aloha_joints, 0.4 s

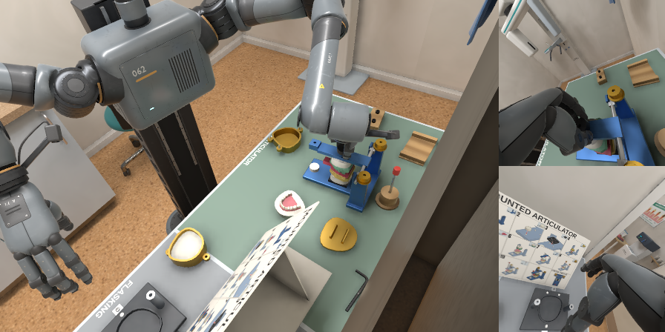R joints 44 131 -40 114 -67 53 -158, 467 -379 310, -1 0 -100, 98 -17 -1, 96, tips 17 -13 122, 29 106 123, 6 107 125, -18 107 121. L joints 94 54 -95 93 109 -111 -171, 536 233 135, -2 1 -100, 70 -71 -3, 20, tips 19 -29 123, 25 -65 124, 6 -67 124, -14 -43 56. Torso joints 662. Base. Camera 888 -260 766, -57 34 -75, 63 77 -14
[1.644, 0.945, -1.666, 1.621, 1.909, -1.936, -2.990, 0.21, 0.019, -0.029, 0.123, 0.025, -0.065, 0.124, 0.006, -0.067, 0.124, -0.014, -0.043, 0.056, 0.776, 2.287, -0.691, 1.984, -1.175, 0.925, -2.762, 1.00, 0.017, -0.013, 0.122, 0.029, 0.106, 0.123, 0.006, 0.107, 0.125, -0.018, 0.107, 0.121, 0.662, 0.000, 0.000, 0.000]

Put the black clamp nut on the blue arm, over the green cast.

[1.648, 0.937, -1.657, 1.599, 1.939, -1.957, -2.957, 0.09, 0.019, -0.028, 0.123, 0.025, -0.066, 0.124, 0.006, -0.068, 0.124, -0.014, -0.043, 0.056, 0.782, 2.294, -0.700, 1.985, -1.168, 0.922, -2.771, 1.00, 0.017, -0.013, 0.122, 0.029, 0.106, 0.124, 0.006, 0.107, 0.125, -0.018, 0.107, 0.121, 0.662, 0.000, 0.000, 0.000]
